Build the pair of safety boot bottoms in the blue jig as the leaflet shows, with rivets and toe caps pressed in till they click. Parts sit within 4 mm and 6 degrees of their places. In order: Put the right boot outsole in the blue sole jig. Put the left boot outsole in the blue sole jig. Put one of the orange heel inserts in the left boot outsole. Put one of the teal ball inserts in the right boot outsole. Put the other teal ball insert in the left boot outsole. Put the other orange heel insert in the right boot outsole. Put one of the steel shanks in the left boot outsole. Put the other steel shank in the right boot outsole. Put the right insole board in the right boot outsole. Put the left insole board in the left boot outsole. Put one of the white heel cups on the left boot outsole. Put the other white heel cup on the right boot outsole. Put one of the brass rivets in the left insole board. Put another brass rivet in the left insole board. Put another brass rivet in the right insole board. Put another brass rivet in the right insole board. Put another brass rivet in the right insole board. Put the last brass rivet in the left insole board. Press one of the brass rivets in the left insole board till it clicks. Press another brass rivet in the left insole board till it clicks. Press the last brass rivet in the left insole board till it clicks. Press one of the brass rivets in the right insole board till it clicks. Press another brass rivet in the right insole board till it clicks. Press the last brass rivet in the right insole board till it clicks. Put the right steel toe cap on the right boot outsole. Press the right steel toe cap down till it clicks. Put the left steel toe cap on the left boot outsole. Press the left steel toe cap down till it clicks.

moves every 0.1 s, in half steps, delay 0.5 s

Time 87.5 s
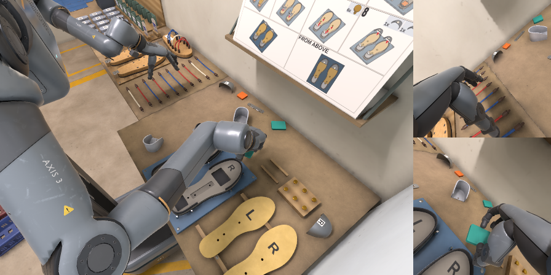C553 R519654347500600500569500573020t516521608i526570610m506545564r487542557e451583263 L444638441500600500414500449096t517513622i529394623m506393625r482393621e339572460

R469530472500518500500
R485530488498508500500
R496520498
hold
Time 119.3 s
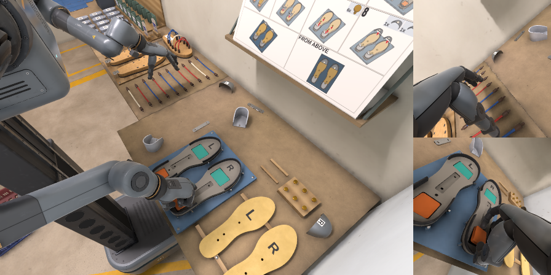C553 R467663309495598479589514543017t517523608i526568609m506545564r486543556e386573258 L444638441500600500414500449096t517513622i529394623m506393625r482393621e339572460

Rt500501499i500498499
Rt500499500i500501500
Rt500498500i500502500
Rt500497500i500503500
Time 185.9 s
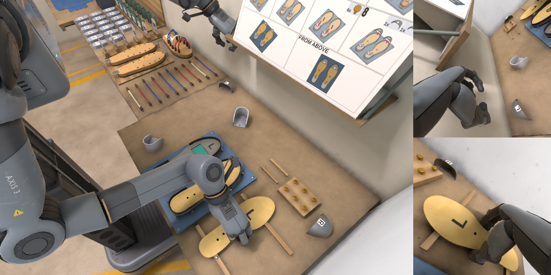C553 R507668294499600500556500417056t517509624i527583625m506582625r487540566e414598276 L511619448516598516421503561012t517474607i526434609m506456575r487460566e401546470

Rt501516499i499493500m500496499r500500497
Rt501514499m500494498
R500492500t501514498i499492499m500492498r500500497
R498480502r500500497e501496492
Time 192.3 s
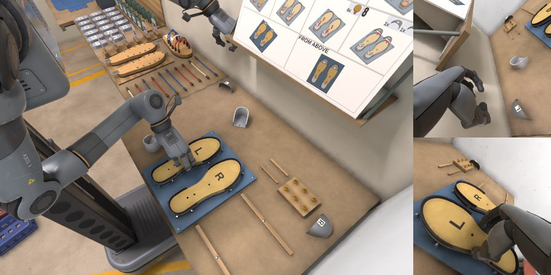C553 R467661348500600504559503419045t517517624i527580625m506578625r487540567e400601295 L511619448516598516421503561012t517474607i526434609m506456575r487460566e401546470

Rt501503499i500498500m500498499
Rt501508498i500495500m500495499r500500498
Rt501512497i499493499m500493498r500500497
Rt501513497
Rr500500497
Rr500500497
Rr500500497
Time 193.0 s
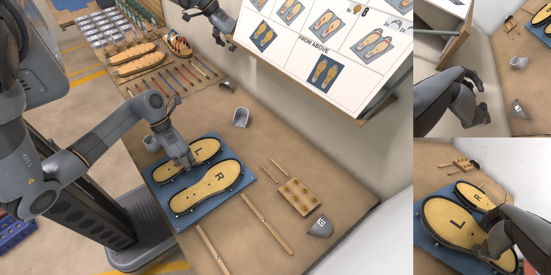C553 R467660348500600504559503419041t517522624i527581625m506579625r487540567e400601295 L511619448516598515421503561012t517474607i526434609m506456575r487460566e401546470

hold
Rr500500497
R500502500500498500500
R498502502
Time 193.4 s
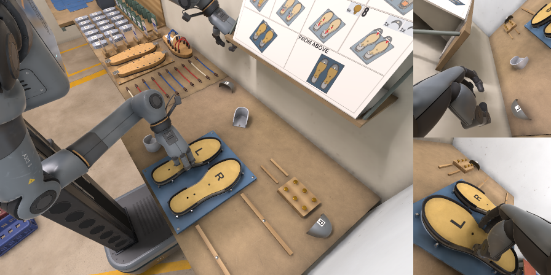C553 R467660348500600504559503419037t517523623i526578624m506576624r487540564e400601295 L511619448516598515421503561012t517474607i526434609m506456575r487460566e401546470

Rr500501498
hold
R500502500
Rr500501499
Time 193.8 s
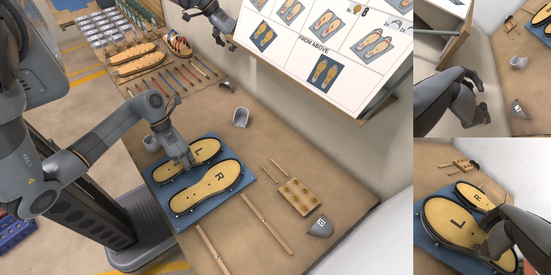C553 R467660348500600504559503419037t517523623i526578624m506576624r487540560e400601295 L511619448516598515421503561012t517474607i526434609m506456575r487460566e401546470

Rt501509498i500497500m500496500r500501500
Rt500499500i500502500m500502500r500500504
Rt500487501i501508501m500509501r500499505
Rt500482500i501510500m500511500r500499505
Rt500484500i501510500m500510500r500500506
Ri500504500m500505500r500499505
Rt500497500i500501500
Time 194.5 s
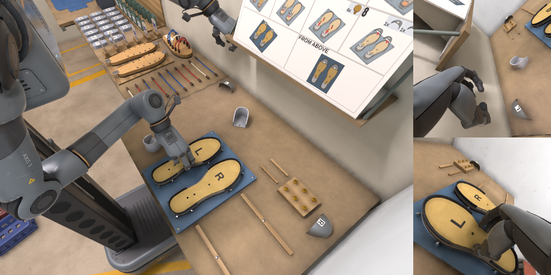C553 R467660349501600504559503419037t517523623i526578624m506576624r487542557e400601295 L511619448516598515421503561012t517474607i526434609m506456575r487460566e401546470

Ri500499500
hold
Rm500499500
hold
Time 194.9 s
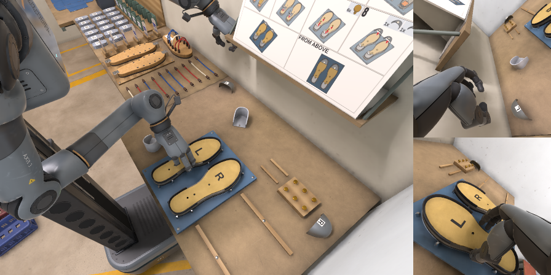C553 R467661349500600504559503420062t517508624i527587625m506587624r487541563e400601295 L511619448516598516421503561012t517474607i526434609m506456575r487460566e401546470

hold
R502488502500498500500t500498500i500503500m500503500
R507474507500496500500
R528464521500490500500t500498500
R550462540498482500500e548518523
R566466556498476500500e565522531
R575472563498474500500e572518538
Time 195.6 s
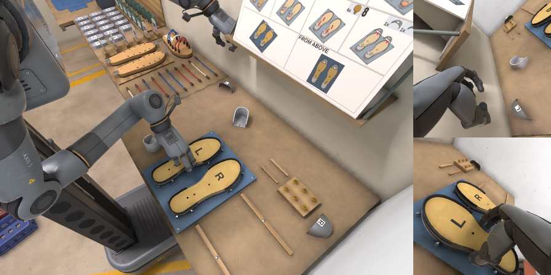C553 R467661349500600504559503420066t517505624i527588625m506588624r487540566e400601295 L511619448516598516421503561012t517474607i526434609m506456575r487460566e401546470

R579478565498472500500e574514542
R581484565498470500500e576508541
R579492567500470500500e580502537
R579500565500472500500e598496525
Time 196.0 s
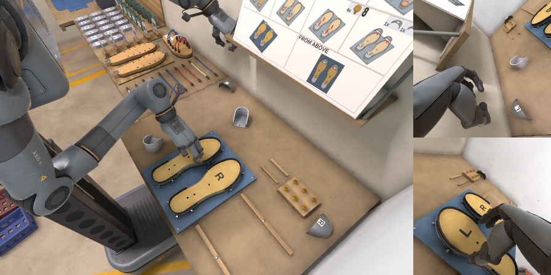C553 R473654353500600504565503424071t517503624i528591625m506591624r487540566e405603297 L510619448516598516421503561012t517474607i526434609m506456575r487460566e401546470

R579508565500472500500e615486513
R579514565500472498500e617476513
R576520561500472498500e592474522
R566520554500476500500e561478531
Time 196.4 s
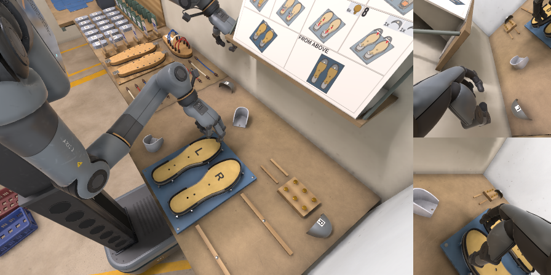C553 R492649369499600501582501442071t517503624i528591625m506591624r487540566e421606306 L511619448516598516421503561012t517474607i526434609m506456575r487460566e401546470

R546516539500482500500
R525510525500490498500
R511506509
R504500502502498500500
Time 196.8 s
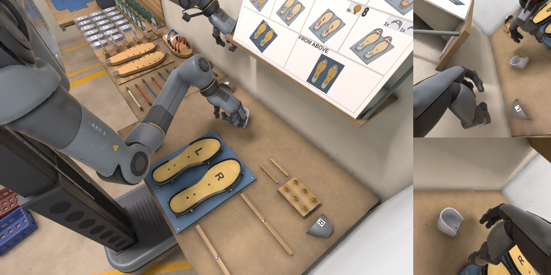C553 R510651383499600500592500461071t517503624i528591625m506591624r487540566e445603311 L511619448516598516420503561012t517474607i526434609m506456575r487460566e401546470

R500500498
hold
hold
hold
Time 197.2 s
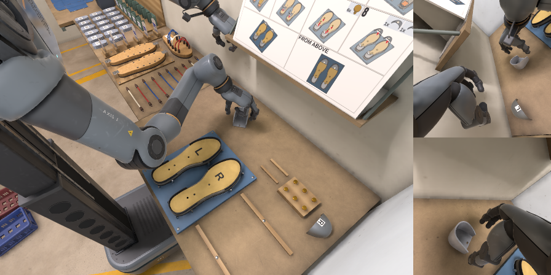C553 R519654391500600499596500471071t517503624i528591625m506591624r487540566e455599317 L511619448516598515421503561012t517474607i526434609m506456575r487460566e401546470

R498502500
hold
R498500500
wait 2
R501506506
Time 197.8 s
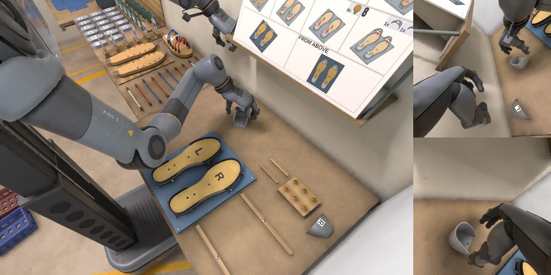C553 R519654391499600499596501472071t517503624i528591625m506591624r487540566e455599317 L511619448516598516421503561012t517474607i526434609m506456575r487460566e401546470

R505514513e515492508
R506524519e525486513
R510530519500500498500e518488520
R506534517
R503532510
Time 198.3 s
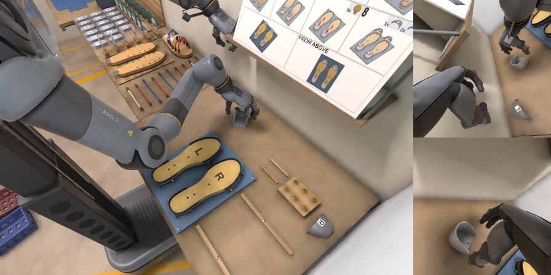C553 R519654391499600500596501472071t517503624i528591625m506591624r487540566e455599317 L511619448516598516421503561012t517474607i526434609m506456575r487460566e401546470

R502524504
R500516500
R500510500
hold
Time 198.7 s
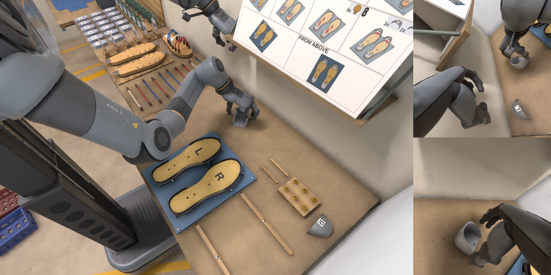C553 R520658394499600499596500472071t517503624i528591625m506591624r487540566e458597321 L511619448516598516421503561012t517474607i526434609m506456575r487460566e401546470

hold
hold
Rt500504500i500495500m500495500
hold
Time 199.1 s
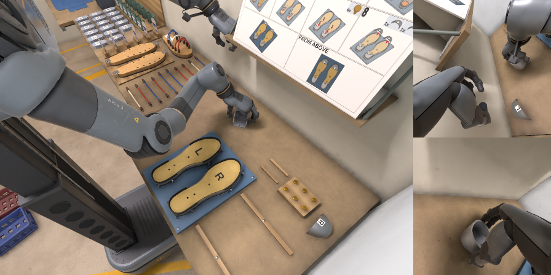C553 R521664396500600499596500472071t517503624i528591625m506591624r487540566e458597323 L511619448516598516421503561012t517474607i526434609m506456575r487460566e401546470

Rt500504500i500495500m500495500
Rt500504500i500495500m500495500
Rt500504500i500495500m500495500
Rt500504500i500495500m500495500
Rt500504500i500495500m500495500
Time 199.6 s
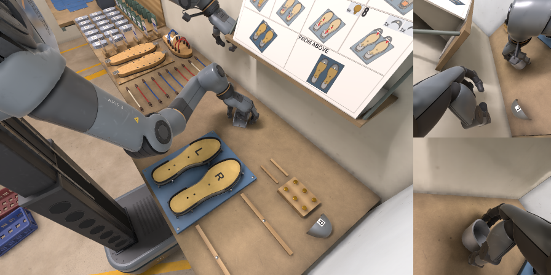C553 R521665396500600500596500472070t517503624i528590625m506590624r487540566e458597324 L511619448516598515421503561012t517474607i526434609m506456575r487460566e401546470

Rt500504500i500495500m500495500
Rt500499500i500495500m500498500
Rt500502500i500499500
Rt500507500i500499500m500498500r500501499
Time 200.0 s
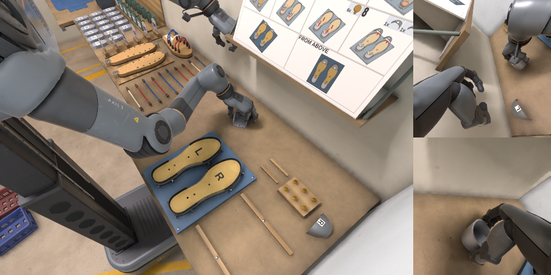C553 R521665396500600500596500472059t517508624i527584625m506584625r487540566e458597324 L511619448516598516421503561012t517474607i526434609m506456575r487460566e401546470

Rt501512499i500498499m500496499r500500497
Ri500496499
Rt501511499i500494500m500493499r500500497
Ri499493500r500500497
Rr500500497
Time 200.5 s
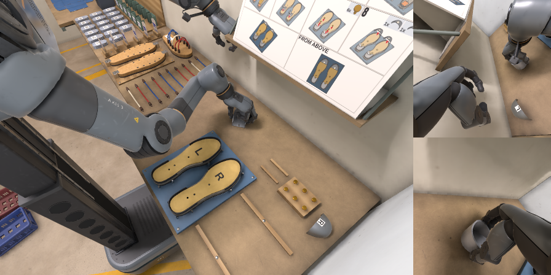C553 R521665396500600500596500472052t517510624i526578625m506579625r487540566e458597324 L511619448516598516421503561012t517474607i526434609m506456575r487460566e401546470

Rr500500497
R498492500
R498480498i500495499r500501497
R495462493500494504500
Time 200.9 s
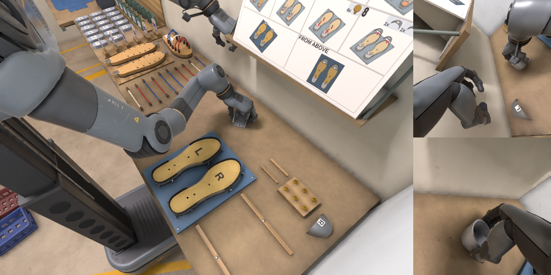C553 R521665396500600500596500472049t517513624i526578625m506579625r487540563e458597324 L511619448516598516421503561012t517474607i526434609m506456575r487460566e401546470

R485446486499484508500
R478448479497476512500r500501499
R473464473496470516500e506502446
R471478473498468518500
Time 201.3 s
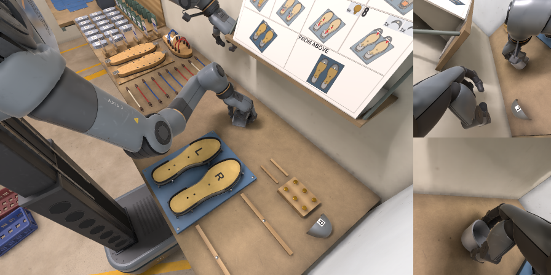C553 R521665396500600500596500472049t517512624i526578625m506578625r487540560e458597323 L511619448516598515421503561012t517474607i526434609m506456575r487460566e401546470

R469486472498466518500
R469488472498466516500
R471488473498468516500
R469490472498468518500
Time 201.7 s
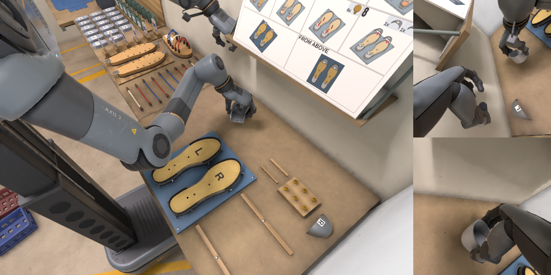C553 R517654393493600498599506485049t517512624i526578625m506578625r487542557e458598316 L511619448516598515421503561012t517474607i526434609m506456575r487460566e401546470

R469490472498466518500
R469490472498466516500
R469490472500466514500
R465492470502466514500e503486454
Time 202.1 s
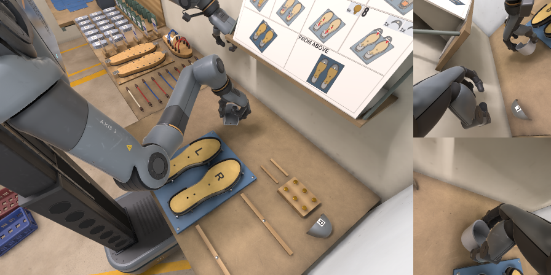C553 R510651386482598494598519510049t517512624i526578625m506578625r487542557e458598304 L511619448516598515421503561012t517474607i526434609m506456575r487460566e401546470

R465492470503466512500
R465492470505466513500
R465492470507466513500
R465494468507464511500
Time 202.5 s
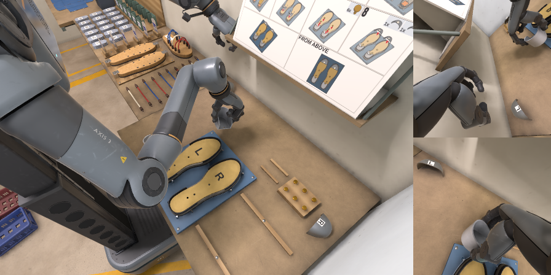C553 R504649381474596487590529531049t517512624i526578625m506578625r487542557e458597295 L511619448516598515421503561012t517474607i526434609m506456575r487460566e401546470

R463494468509464509500
R463496468509466509500
R463498470511466509500
R463498470511466507500
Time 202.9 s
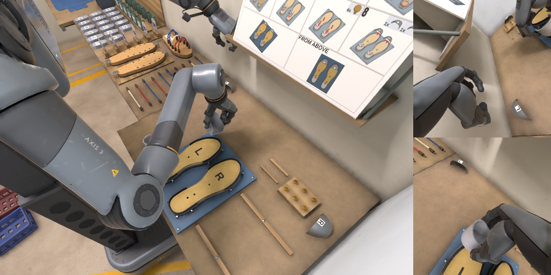C553 R495646373468593482574537557049t517512624i526578625m506578625r487542557e458593285 L511619448516598515421503561012t517474607i526434609m506456575r487460566e401546470

R463496468511466505500
R463498468511466505500
R463500468512466503500
R465500470512466501500
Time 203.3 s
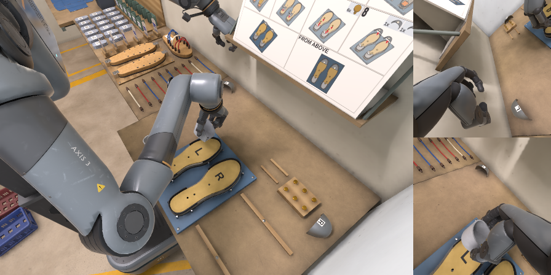C553 R487645366467592479553536577049t517512624i526578625m506578625r487542557e456589275 L511619448516598515421503561012t517474607i526434609m506456575r487460566e401546470

R463500470512464499500
R463502470512464497500
R463504468512466497500
R463504468513466495500
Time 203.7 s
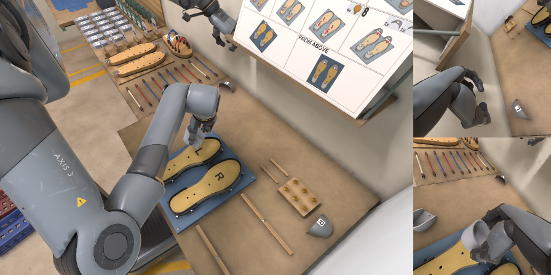C553 R479645360468593479533531589049t517512624i526578625m506578625r487542557e454584266 L511619448516598515421503561012t517474607i526434609m506456575r487460566e401546470

R463504470513466493500
R463504470513466493500
R465506470513466491500
R465506470513468491500
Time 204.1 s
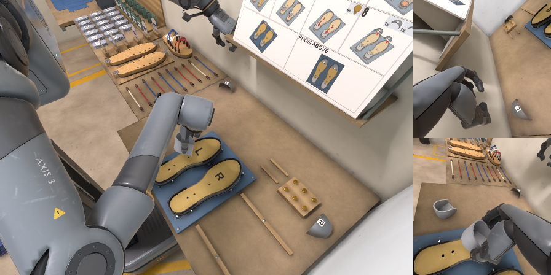C553 R471645353476595481504521598049t517512624i526578625m506578625r487542557e452577258 L511619448516598515421503561012t517474607i526434609m506456575r487460566e401546470

R465506470513468491500
R465506470513466491500
R465506470513466489500
R469504474511472491500
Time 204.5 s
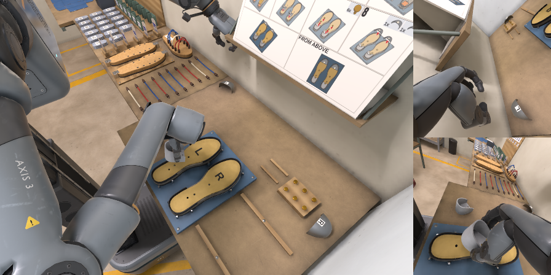C553 R463646346485598486480511597049t517512624i526578625m506578625r487542557e450569251 L511619448516598515421503561012t517474607i526434609m506456575r487460566e401546470

R476504481509478495500
R485502486506486497500
hold
hold
